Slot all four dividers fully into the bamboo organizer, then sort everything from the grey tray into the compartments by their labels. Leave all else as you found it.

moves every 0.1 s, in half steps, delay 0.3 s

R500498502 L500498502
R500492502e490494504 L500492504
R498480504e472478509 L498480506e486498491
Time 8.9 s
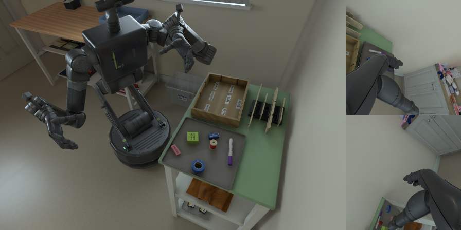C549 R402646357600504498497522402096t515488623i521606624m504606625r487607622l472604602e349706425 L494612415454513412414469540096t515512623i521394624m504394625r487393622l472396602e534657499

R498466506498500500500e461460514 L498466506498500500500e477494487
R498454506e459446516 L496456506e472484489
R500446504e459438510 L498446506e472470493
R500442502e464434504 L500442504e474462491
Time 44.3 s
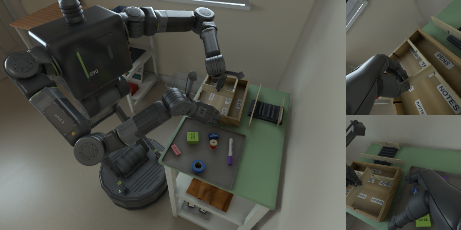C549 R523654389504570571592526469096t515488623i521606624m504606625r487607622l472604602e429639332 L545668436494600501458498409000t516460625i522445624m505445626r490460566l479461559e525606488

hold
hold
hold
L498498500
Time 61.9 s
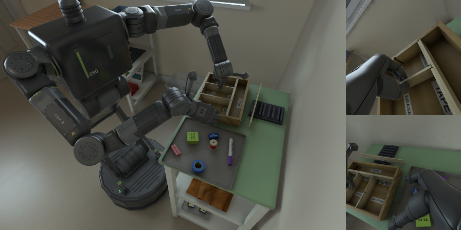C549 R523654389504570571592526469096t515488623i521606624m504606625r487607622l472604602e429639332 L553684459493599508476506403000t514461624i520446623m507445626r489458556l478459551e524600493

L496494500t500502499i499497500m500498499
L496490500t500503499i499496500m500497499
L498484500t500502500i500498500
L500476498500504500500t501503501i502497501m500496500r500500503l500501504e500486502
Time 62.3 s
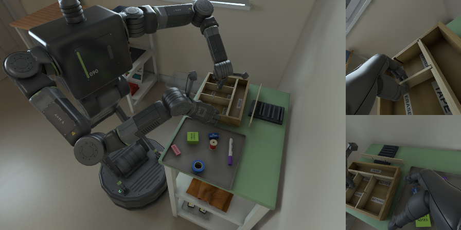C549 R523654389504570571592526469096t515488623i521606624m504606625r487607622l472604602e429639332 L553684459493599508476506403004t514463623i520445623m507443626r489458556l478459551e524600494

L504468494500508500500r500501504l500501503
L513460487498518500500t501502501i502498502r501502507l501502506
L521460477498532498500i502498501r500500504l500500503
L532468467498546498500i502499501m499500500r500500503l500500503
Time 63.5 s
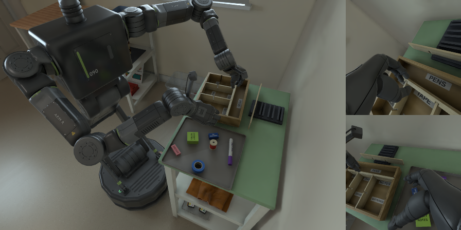C549 R523654388504570571592526469096t515488623i521606624m504606625r487607622l472604602e428639332 L571671443499600506413503450015t515468624i524439625m506438625r490459565l479460559e522595497

L550502456496566500500e500500500
L548506456494566502500e504500492
L546510458494562502500e507500486
L540512464496554502500
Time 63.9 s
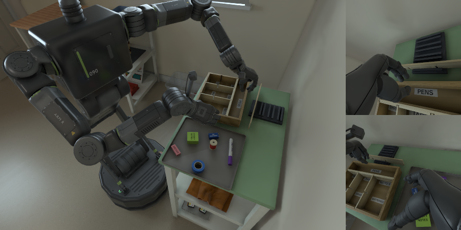C549 R523653389504570571592526469096t515488623i521606624m504606625r487607622l472604602e428638332 L580671435501600504400501490015t515468624i524439625m506438625r490460566l479460559e522594498

L529514473496542502500
L519514483498526500500
L510510490498514498500
hold
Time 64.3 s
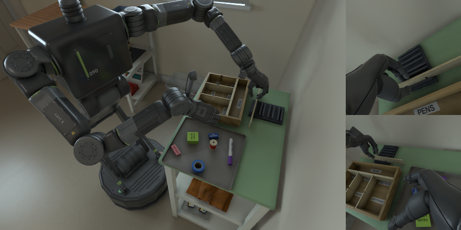C549 R523654389504570571592526469096t515488623i521606624m504606625r487607622l472604602e428638332 L590673427500600501405500532015t515468624i524439625m506438625r490460566l479460559e523594495

hold
hold
hold
L496504500
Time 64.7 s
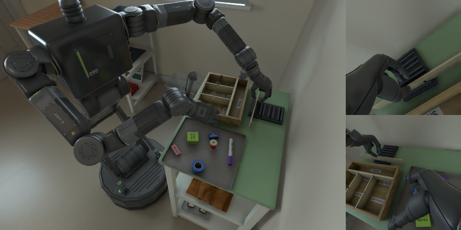C549 R523654389504570571592526469096t515488623i521606624m504606625r487607622l472604602e428638332 L592675425500600500409500541015t515468624i524439625m506438625r490460566l479460559e525595492

L496510500
L496520500
L496526500
L496524500
L498516500500500500500
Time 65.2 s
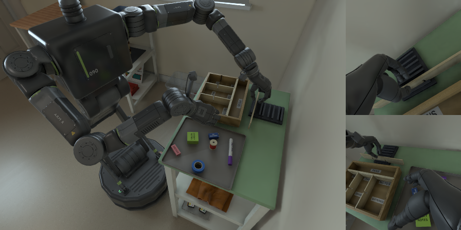C549 R523654388504570571592526469096t515488623i521606624m504606625r487607622l472604602e428638332 L592677425500600500409500540015t515468624i524439625m506438625r490460566l479460559e525595492

L498506500
hold
hold
hold
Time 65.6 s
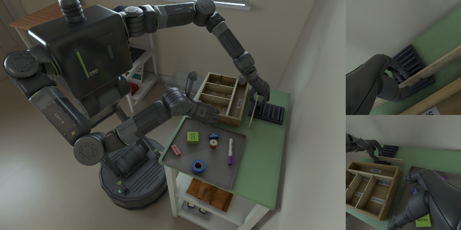C549 R523654389504570571592526469096t515488623i521606624m504606625r487607622l472604602e428638332 L592682425500600500409500540015t515468624i524439625m506438625r490460566l479460559e525597490

hold
Lt500494500i498503500m499504500
Li498506498
Lt501493500i498507498
Lt501495499i499507497m499504500
Lt501495499i499505498m499504500
Lt501493498i499506498
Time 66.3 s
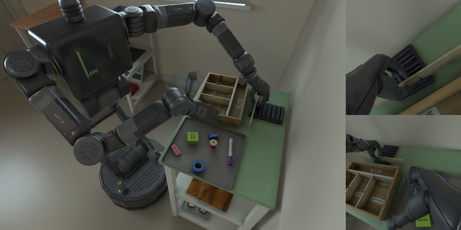C549 R523654389504570571592526469096t515488623i521606624m504606625r487607622l472604602e428638332 L592682425500600500409500540008t515464624i522442625m505441625r490460566l479460559e525597490

Lt501490498i499505499m500502500
Lt501488497m500503500
Lt501486496i499506498m500505499
Lt501488496i500507497m500506498
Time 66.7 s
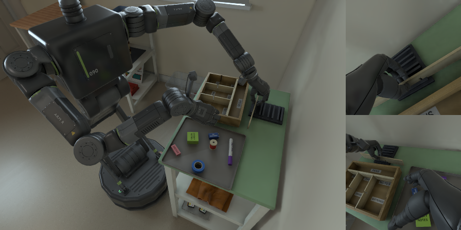C549 R523654389504570571592526469096t515488623i521606624m504606625r487607622l472604602e428638332 L592682425500600500409500540002t515462624i521445623m504444626r490460566l479460559e525597490

Lt500490496m500507496
hold
hold
L498492500
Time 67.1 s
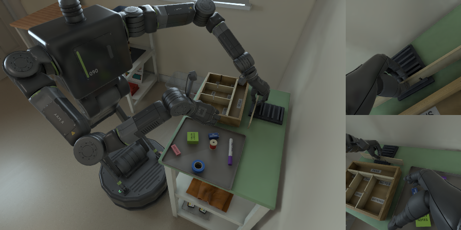C549 R523654389504570571592526469096t515488623i521606624m504606625r487607622l472604602e428638332 L592682425500600500409500540000t515460625i521445624m504444626r490460566l479460559e525597490

L496484500
L496468498
L496458500
L498448500
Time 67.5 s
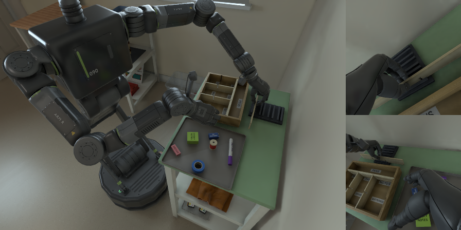C549 R523654389504570571592526469096t515488623i521606624m504606625r487607622l472604602e428638332 L592682426500600500409500540000t515461625i521446624m503446625r490460566l479460559e525597490

L498446500
L498452498e498484508
L498464500e498484506
L496480500
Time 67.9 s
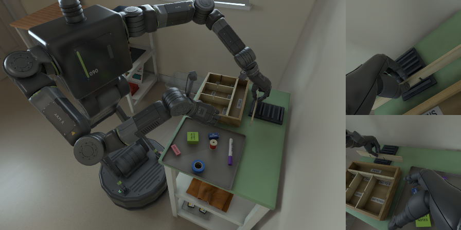C549 R523654389504570571592526469096t515488623i521606624m504606625r487607622l472604602e428638332 L592675426500600500408500540000t515461625i521446624m503446625r490460566l479460559e524595493

hold
hold
hold
L498496500
